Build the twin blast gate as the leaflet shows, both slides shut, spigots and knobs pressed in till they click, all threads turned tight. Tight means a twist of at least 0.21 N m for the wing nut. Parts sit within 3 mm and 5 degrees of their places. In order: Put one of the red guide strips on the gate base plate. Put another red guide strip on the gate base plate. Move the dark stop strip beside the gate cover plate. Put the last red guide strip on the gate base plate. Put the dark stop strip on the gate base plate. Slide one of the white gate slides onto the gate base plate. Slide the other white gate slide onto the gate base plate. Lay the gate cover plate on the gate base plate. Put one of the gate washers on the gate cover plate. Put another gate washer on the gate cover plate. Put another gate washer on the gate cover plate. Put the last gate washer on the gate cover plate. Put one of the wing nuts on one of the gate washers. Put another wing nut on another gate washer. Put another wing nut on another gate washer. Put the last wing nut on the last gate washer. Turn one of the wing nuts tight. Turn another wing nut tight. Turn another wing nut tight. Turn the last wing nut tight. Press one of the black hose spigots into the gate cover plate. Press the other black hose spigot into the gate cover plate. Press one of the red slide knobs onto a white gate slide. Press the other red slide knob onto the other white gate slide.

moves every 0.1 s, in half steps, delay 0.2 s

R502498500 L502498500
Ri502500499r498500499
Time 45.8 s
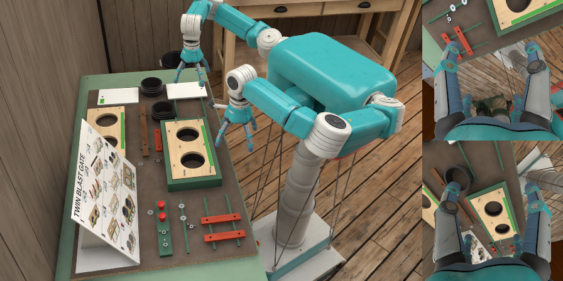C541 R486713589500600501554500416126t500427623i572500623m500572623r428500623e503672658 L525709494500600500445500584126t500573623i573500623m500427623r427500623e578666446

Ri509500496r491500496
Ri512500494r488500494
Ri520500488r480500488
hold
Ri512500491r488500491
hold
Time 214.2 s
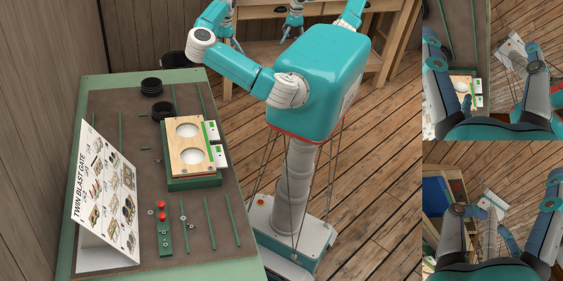C541 R603729699499600500576500435027t500480611i596500608m500521611r405500610e675667705 L516709629500600499555501583126t500573623i596500609m500427623r404500609e494666561

hold
R504498500
hold
hold
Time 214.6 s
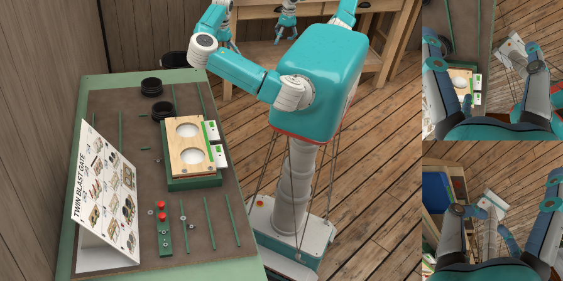C541 R595729698500600500581500441027t500480611i596500608m500521611r405500610e666668710 L514709622500600500549500587126t500573623i596500609m500427623r404500609e497666553

L498498502
R494498500
hold
R506496496 L502494490500498500500t500494500m500506500 B500502482
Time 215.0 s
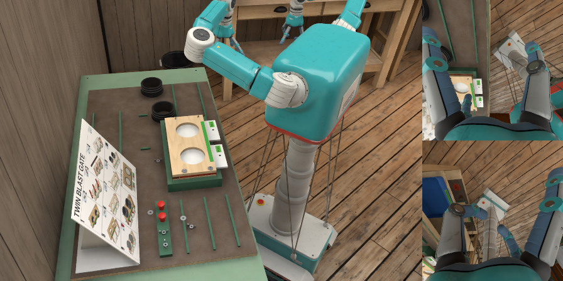C541 R601729700500600500577500436027t500480611i596500608m500521611r405500610e675667705 L516709629500600499555501584126t500573623i596500609m500427623r404500609e494666562

R520498498500504500500 L506494484500496500500t500488500m500512500
R526500504500508500500 L502490472500490500500t500489500m500512500
L489490436500478500500t500491500m500511500
R496494492500498500500 L478490398502466500500t500493500m500511500
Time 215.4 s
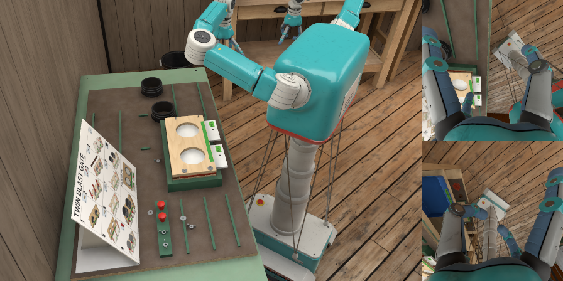C541 R603729700500600500576500435027t500480611i596500608m500521611r405500610e673665706 L516709626500600499553501585115t500564624i596500609m500436624r404500609e494666558

R482498498500494500500 L472494380500460500500t500494500m500511500
R484500504 L472496380498458500500t500495500m500511500
R490498500500498500500 L476498382498460500500t500494500m500511499
L478498382500460500500t500493500m500511496
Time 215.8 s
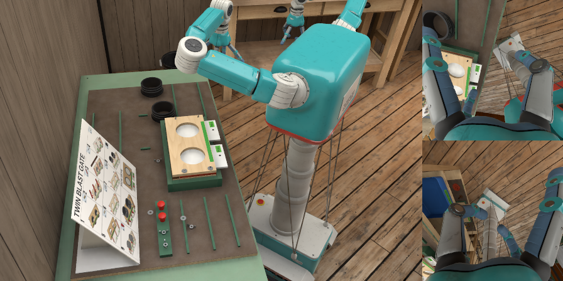C541 R603729699500600500576500435027t500480611i596500608m500521611r405500610e675664703 L512708606500600500530500595093t500555624i596500609m500448623r404500609e487665542

R500496498 L478500386500462500500t500492499m500512492
L478500390500462500500t500492500m500513489
L478502388500462498500t500492497m500512491e532494372
L478504386498462498500t500491495m500511495e544494373
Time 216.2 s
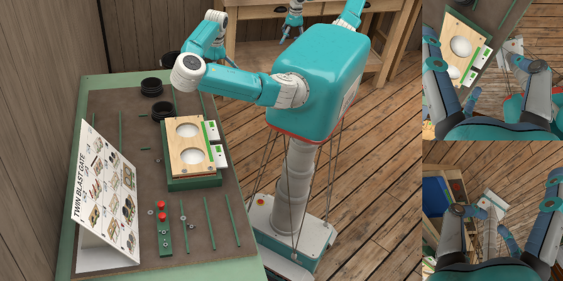C541 R603729699500600500576500435027t500480611i596500608m500521611r405500610e674668706 L507708581499600500502500600071t500547623i596500609m500463618r404500609e486664516

L478506388498462500500t500490491m500510498e556498377
L478508390498462500500t500488490m500506499e570496381
R500498500 L478508388500462500500t500489493m500504500
L478510388500462500500t500492496m500502500
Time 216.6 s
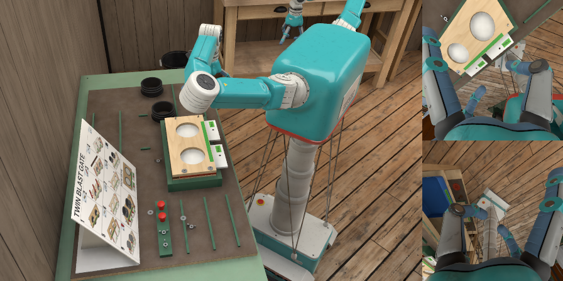C541 R603729699500600500576500435027t500480611i596500608m500521611r405500610e674668706 L502709557500600500473500596046t500535617i596500609m500476611r404500609e495664488

L478514390498462500500t500494499
L478516392498462500500t500495500
L476518390500464502500t500502501m500502499
L476520392500464502500t500497500m500501500
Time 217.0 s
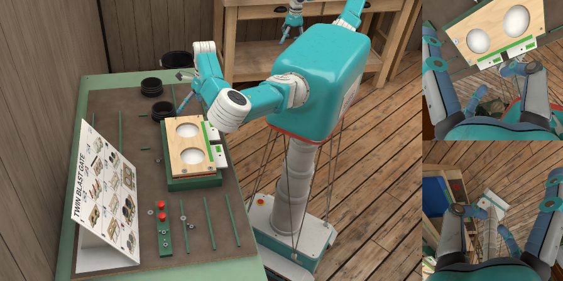C541 R602729699500600500576500435027t500480611i596500608m500521611r405500610e674668706 L497713533500600500447500585033t500525611i596500609m500478611r404500609e515662466

L478524392500464500500e588492469
L478530394498464500500m500499500e576496477
L478534396498464500500
L478540396500464500500
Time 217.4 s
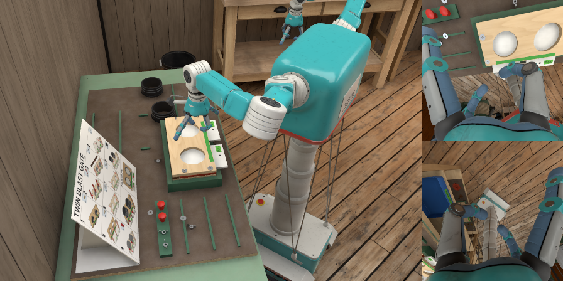C541 R603729699500600500576500435027t500480611i596500608m500521611r405500610e674668706 L492718510500600501426500568029t500522611i596500609m500479611r404500609e537660455

L480546400500466502500
L479554402498466502500
L481562410500468500500e506502498
L481570416500472500500e494510496
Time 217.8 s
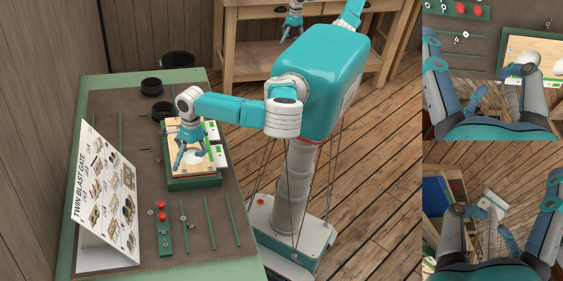C541 R602729699500600500576500435027t500480611i596500608m500521611r405500610e674669706 L488728488500600500411500546029t500521611i596500609m500478611r404500609e549658453

L483580426500476502500
L487588436498478500500
L491590452498482500500
L493588466500488502500
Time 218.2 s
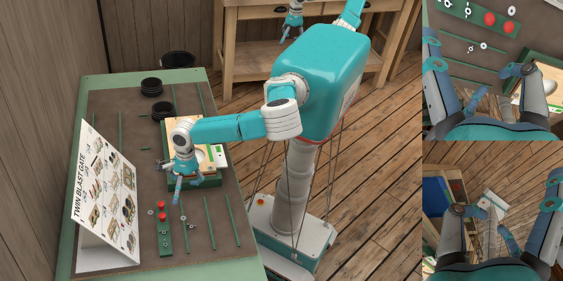C541 R602729699500600500576500435027t500480611i596500608m500521611r405500610e674668706 L484744470500600501404500527029t500521611i596500609m500478611r404500609e548659453

L494582476500492502500
L498570486
L500556494500498500500
L500542498
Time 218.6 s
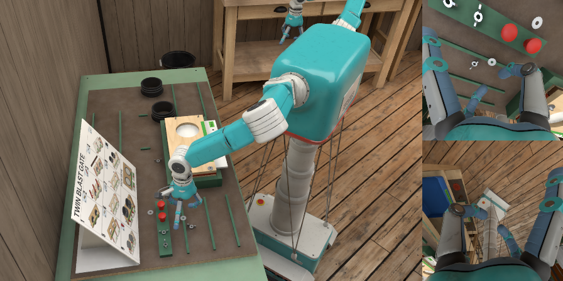C541 R602729699500600500576500435027t500480611i596500608m500521611r405500610e674668706 L483763463500600500402500519029t500521611i596500609m500478611r404500609e538661454

L500528498
L500516498
hold
hold
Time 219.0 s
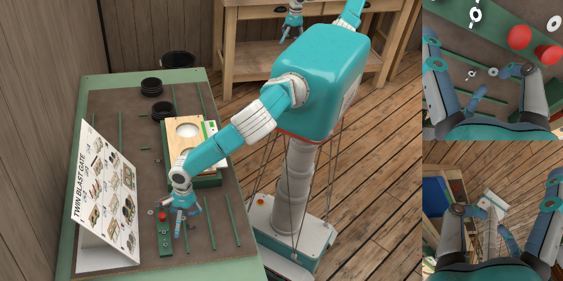C541 R602729699500600500576500435027t500480611i596500608m500521611r405500610e674668706 L483772462500600500402500518029t500521611i596500609m500478611r404500609e531664456

hold
hold
hold
L500496502
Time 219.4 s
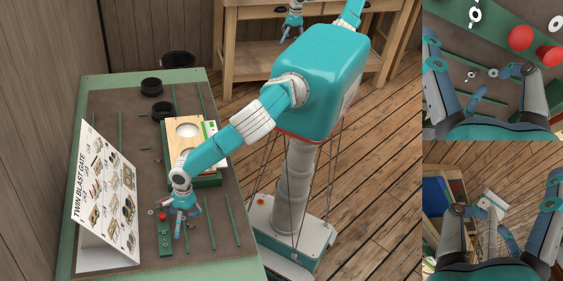C541 R602729699500600500576500435027t500480611i596500608m500521611r405500610e674668706 L483772462500600500402500518029t500521611i596500609m500478611r404500609e531664456

hold
hold
hold
hold
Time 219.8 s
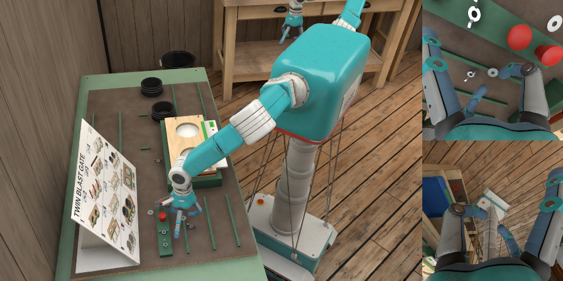C541 R602729699500600500576500435027t500480611i596500608m500521611r405500610e674668706 L483772463500600500402500518029t500521611i596500609m500478611r404500609e531664456

L500502500
L500506500498500498500
L502510500
L500510500
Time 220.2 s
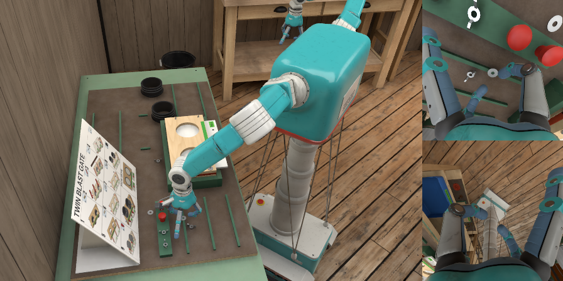C541 R602729699500600500576500435027t500480611i596500608m500521611r405500610e674668706 L483772463500600500402500518029t500521611i596500609m500478611r404500609e530664456

L500508500
L500508500
L502508500
L502508500
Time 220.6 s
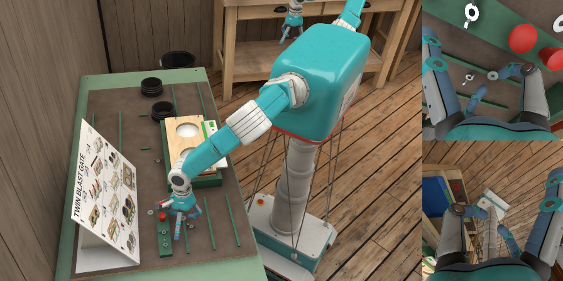C541 R602729699500600500576500435027t500480611i596500608m500521611r405500610e674668706 L483775463501600499402501518029t500521611i596500609m500478611r404500609e528665457

L500508498
L500508498
hold
hold
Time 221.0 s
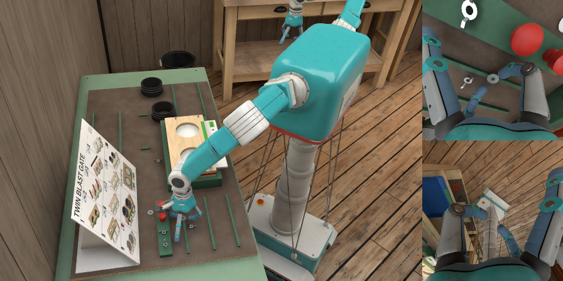C541 R602729699500600500576500435027t500480611i596500608m500521611r405500610e674668706 L483777463501600499402501518029t500521611i596500609m500478611r404500609e527666457

hold
Lt500496500m500505500
hold
Lt500496500
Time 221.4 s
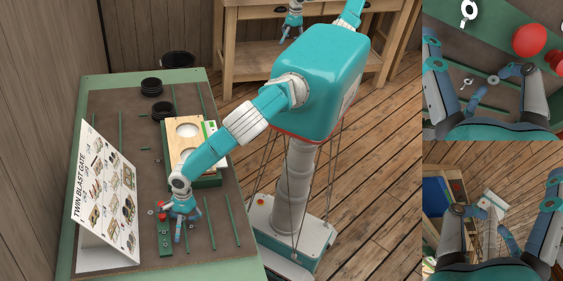C541 R602729699500600500576500435027t500480611i596500608m500521611r405500610e674668706 L483777463501600499402501518029t500521611i596500609m500478611r404500609e526666457

Lt500496500m500505500
Lt500496500m500505500
Lt500496500m500505500
Lt500496500m500505500
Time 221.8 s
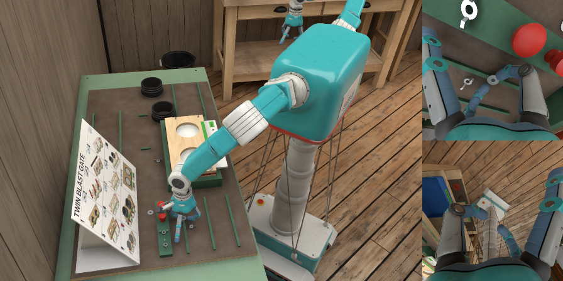C541 R602729699500600500576500435027t500480611i596500608m500521611r405500610e674668706 L483777463501600499402501518018t500516611i596500609m500484611r404500609e526666457

Lt500500499m500502499
Lt500498497i497500503m500505496r503500503
Li495500504r505500504
Lt500496498i495500504m500506497r505500504
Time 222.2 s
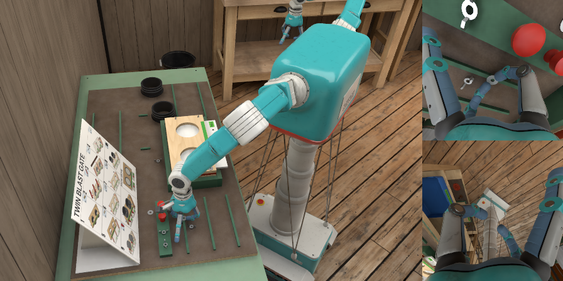C541 R602729699500600500576500435027t500480611i596500608m500521611r405500610e674668706 L483777463501600499402501518014t500514611i596500609m500486612r404500609e526666457

Li495500504m500505497r505500504
Li495500504r505500504
Li494500504r506500504
Li494500504m500506497r506500504
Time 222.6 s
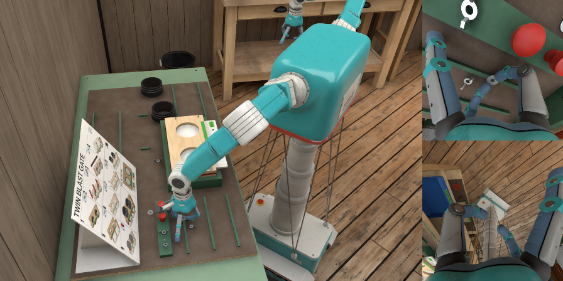C541 R602729699500600500576500435027t500480611i596500608m500521611r405500610e674668706 L483777463500600499402501518014t500514611i591500613m500487611r409500613e526666457

L502494500
L500478500i495500503r505500503
L498458504
L498440516500504500500e540488487
